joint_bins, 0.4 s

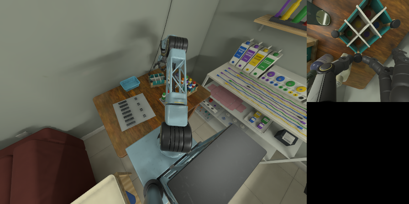R joints 39 64 9 56 -9 61 -53, 789 -503 163, 0 1 -100, 92 39 0, 22, tips 0 -24 176, 30 102 173, 0 21 178, -30 107 171. Torso joints 568. Camera 0 163 948, 47 -32 -82, -56 -83 0

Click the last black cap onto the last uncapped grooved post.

128 139 128 110 128 135 122 13 128 128 128 128 128 128 128 128 128 128 128 128 128
